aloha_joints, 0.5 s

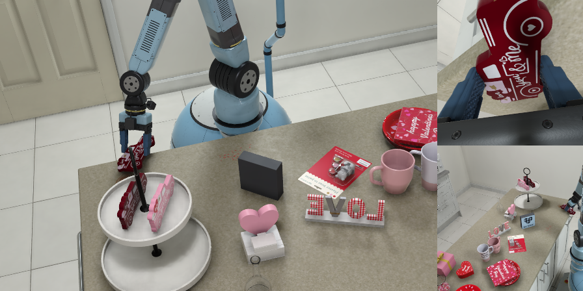R joints 55 5 -11 141 49 21 -81, 392 -383 39, 37 -20 -91, 48 88 0, 68. Camera 1947 -305 1321, -76 9 -65, 20 97 -10
[0.969, 0.085, -0.192, 2.457, 0.850, 0.368, -1.422, 0.72]

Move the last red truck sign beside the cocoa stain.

[1.062, 0.126, -0.110, 2.471, 0.962, 0.335, -1.549, 0.62]
